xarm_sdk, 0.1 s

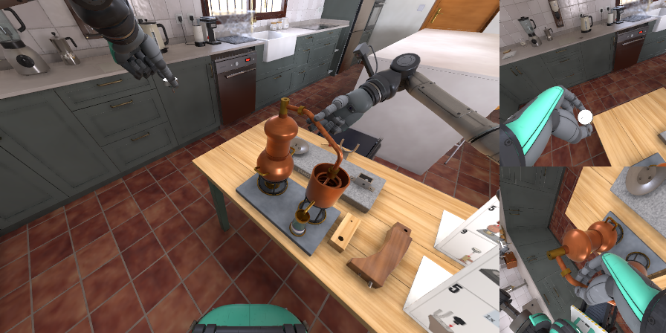R 504 -159 1081, -60 80 0, 39 30 -87, 7, tips 15 35 125, 23 57 125, 6 57 125, -10 43 56, -22 41 51. L 577 196 1149, 30 -32 -90, -73 -68 0, 17, tips 15 -25 125, 15 -69 125, 7 -45 63, -10 -43 56, -22 -42 51. Base. Head 0 38. Camera 144 0 1291, 70 0 -71, 0 -100 0
right.set_servo_cartesian([504.4, -158.8, 1080.6, -89.9, -29.5, 36.9])
right.set_gripper_position(60)
right.move_thumb(15.0, 35.1, 124.7)
right.move_index(23.2, 56.6, 125.3)
right.move_middle(6.5, 57.2, 125.3)
right.move_ring(-9.9, 43.4, 55.7)
right.move_little(-21.7, 41.4, 50.9)
left.set_servo_cartesian([576.8, 195.6, 1148.8, -179.8, -26.0, -47.0])
left.set_gripper_position(148)
left.move_thumb(14.8, -25.4, 124.6)
left.move_index(15.2, -68.7, 125.0)
left.move_middle(6.7, -45.4, 62.7)
left.move_ring(-10.4, -43.3, 55.5)
left.move_little(-21.9, -41.8, 50.6)
base.move(0.0, 0.0, 0.0)
head.move(-0.1, 38.0)

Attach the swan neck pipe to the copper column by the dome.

right.set_servo_cartesian([504.4, -159.3, 1080.3, -89.9, -29.5, 36.9])
right.set_gripper_position(76)
right.move_thumb(15.0, 33.3, 124.8)
right.move_index(23.4, 57.9, 125.5)
right.move_middle(6.3, 58.4, 125.5)
right.move_ring(-10.1, 43.7, 55.5)
right.move_little(-21.0, 40.5, 51.8)
left.set_servo_cartesian([576.7, 195.4, 1148.9, -179.8, -25.9, -47.0])
left.set_gripper_position(10)
left.move_thumb(15.9, -37.5, 122.2)
left.move_index(17.1, -57.4, 122.3)
left.move_middle(6.8, -45.0, 62.7)
left.move_ring(-10.1, -42.7, 55.5)
left.move_little(-21.4, -41.3, 51.5)
base.move(0.0, -0.1, 0.0)
